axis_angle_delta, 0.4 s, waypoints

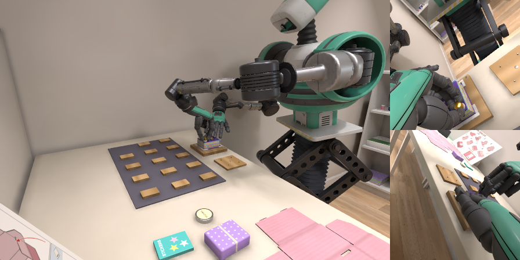R 338 -135 0, 10 27 -96, 32 91 29, 28, tips 55 104 74, 27 141 101, 5 154 102, -18 147 94, -40 124 84. L 429 -13 61, -3 -2 -100, 94 33 -3, 4, tips 17 -38 124, 23 -60 126, 6 -54 124, -10 -43 56, -22 -41 51. Base. Camera 578 820 362, -13 -94 -31, -99 13 -1

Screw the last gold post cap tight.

right position: -0.1 -0.2 -0.7; rotation: -0.86 0.46 0.20 2.7; gripper: 1.3; thumb: 0.0 0.0 0.0; index: 0.0 0.3 -0.4; middle: 0.0 -1.8 1.6; ring: 0.0 -0.2 0.3; little: 0.0 0.0 0.0
left position: 0.2 0.0 0.0; rotation: 0.02 -0.02 -1.00 49.8; gripper: 0.0; thumb: -0.3 -1.7 -0.7; index: -0.3 1.4 -0.6; middle: 0.0 0.1 0.0; ring: 0.0 0.0 0.0; little: 0.1 0.1 0.1
base: 0.0 0.0 0.0
